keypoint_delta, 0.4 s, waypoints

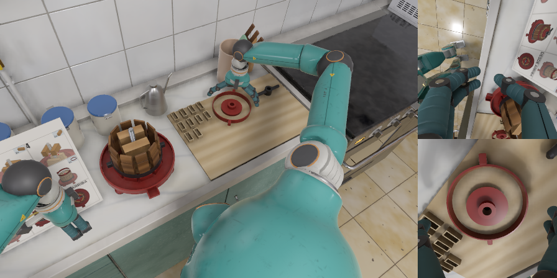R 147 862 817, -1 100 1, 99 1 -17, 126, tips 0 -94 133, 12 94 134, -12 94 134. L -269 704 258, 4 100 8, -65 -4 76, 21, tips 0 19 146, 12 -19 147, -12 -18 147. Base. Camera 924, 5 81 58, 100 -6 0

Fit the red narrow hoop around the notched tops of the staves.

R500508500500500500500500500t500500500i500500500m500500500 L501501498498499502498501503t500500500i500500500m500500500 B500500500
